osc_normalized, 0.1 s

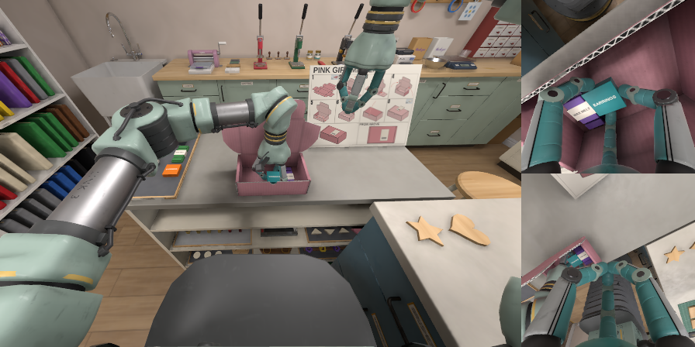R 538 -228 1104, 0 0 -100, -85 -53 0, 0, tips 0 -8 146, 7 3 147, -6 3 147. L 509 -41 878, 0 0 -100, -3 100 0, 46, tips 0 26 143, 31 -12 146, -31 -12 145. Base. Head 0 45. Camera 108 -1 1298, 70 0 -71, 0 -100 0

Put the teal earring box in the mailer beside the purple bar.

[0.000, 0.000, 0.000, 0.000, 0.000, 0.000, 1.00, 0.000, 0.000, 0.000, 0.000, 0.000, 0.000, 0.000, 0.000, 0.000, 0.000, 0.000, 0.000, 0.000, 0.000, 0.000, 0.31, 0.000, 0.010, 0.001, 0.008, -0.006, -0.001, -0.008, -0.003, 0.001, 0.000, 0.000, 0.000, 0.000, 0.000]
